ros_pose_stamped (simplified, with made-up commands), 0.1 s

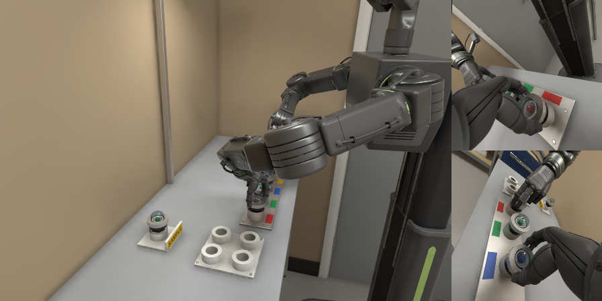R 368 -101 68, -2 -1 -100, 64 77 -3, 50, tips 13 6 105, 20 69 105, 5 69 105, -8 34 50, -18 33 46. L 393 76 66, 1 1 -100, 60 80 1, 51, tips 13 -6 105, 20 -70 105, 4 -70 105, -8 -34 50, -17 -33 45. Base. Camera 377 892 547, 13 -92 -37, -99 -14 1
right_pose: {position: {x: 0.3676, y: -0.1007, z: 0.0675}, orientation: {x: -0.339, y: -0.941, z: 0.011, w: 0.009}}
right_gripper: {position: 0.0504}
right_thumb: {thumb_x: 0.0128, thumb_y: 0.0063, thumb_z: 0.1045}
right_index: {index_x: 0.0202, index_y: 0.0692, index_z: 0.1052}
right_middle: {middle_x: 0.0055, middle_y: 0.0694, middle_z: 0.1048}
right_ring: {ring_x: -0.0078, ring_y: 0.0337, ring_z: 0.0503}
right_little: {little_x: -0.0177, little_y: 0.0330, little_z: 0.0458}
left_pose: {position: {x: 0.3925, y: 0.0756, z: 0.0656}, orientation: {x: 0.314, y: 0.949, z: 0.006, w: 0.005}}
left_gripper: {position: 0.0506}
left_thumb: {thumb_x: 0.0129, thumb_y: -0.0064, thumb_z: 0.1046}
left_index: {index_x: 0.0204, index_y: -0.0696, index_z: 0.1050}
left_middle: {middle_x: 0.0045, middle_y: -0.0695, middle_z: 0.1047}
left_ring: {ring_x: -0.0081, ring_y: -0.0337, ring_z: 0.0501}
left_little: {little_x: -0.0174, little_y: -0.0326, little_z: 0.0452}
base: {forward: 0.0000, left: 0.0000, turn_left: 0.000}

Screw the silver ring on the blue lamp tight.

right_pose: {position: {x: 0.3666, y: -0.1018, z: 0.0639}, orientation: {x: -0.535, y: -0.845, z: -0.001, w: 0.002}}
right_gripper: {position: 0.0356}
right_thumb: {thumb_x: 0.0140, thumb_y: 0.0251, thumb_z: 0.1027}
right_index: {index_x: 0.0189, index_y: 0.0595, index_z: 0.1044}
right_middle: {middle_x: 0.0053, middle_y: 0.0608, middle_z: 0.1031}
right_ring: {ring_x: -0.0079, ring_y: 0.0338, ring_z: 0.0495}
right_little: {little_x: -0.0175, little_y: 0.0334, little_z: 0.0450}
left_pose: {position: {x: 0.3927, y: 0.0760, z: 0.0630}, orientation: {x: 0.501, y: 0.866, z: -0.001, w: 0.003}}
left_gripper: {position: 0.0357}
left_thumb: {thumb_x: 0.0135, thumb_y: -0.0272, thumb_z: 0.1026}
left_index: {index_x: 0.0197, index_y: -0.0598, index_z: 0.1041}
left_middle: {middle_x: 0.0047, middle_y: -0.0622, middle_z: 0.1033}
left_ring: {ring_x: -0.0081, ring_y: -0.0338, ring_z: 0.0489}
left_little: {little_x: -0.0174, little_y: -0.0336, little_z: 0.0435}
base: {forward: -0.0001, left: 0.0001, turn_left: 0.000}
